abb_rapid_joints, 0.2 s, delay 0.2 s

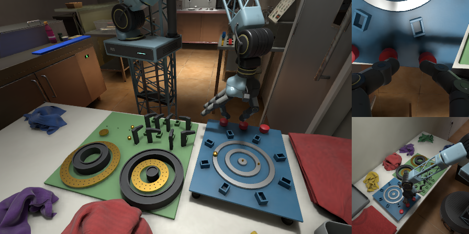R joints -91 51 -29 93 32 46 123, 291 679 116, 0 -3 -100, 25 -97 2, 32, tips 0 -30 175, 30 124 158, 0 25 177, -30 120 161. Torso joints 574. Camera 889 744 533, -70 -39 -60, -47 88 -3
MoveAbsJ [-91.4,51.4,-29.5,93.1,31.9,45.7,123.5], vmax, fine, tool0;
g_MoveTo 32.3;
Set_thumb [0.0,-30.1,175.1];
Set_index [30.3,123.5,157.8];
Set_middle [0.0,25.5,176.8];
Set_ring [-30.3,119.9,161.3];
Set_torso [573.8];

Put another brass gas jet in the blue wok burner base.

MoveAbsJ [-89.9,45.1,-32.4,105.8,35.0,40.9,122.1], vmax, fine, tool0;
g_MoveTo 36.2;
Set_thumb [0.0,-30.8,176.0];
Set_index [30.3,124.0,156.5];
Set_middle [0.0,28.9,178.1];
Set_ring [-30.3,122.8,158.3];
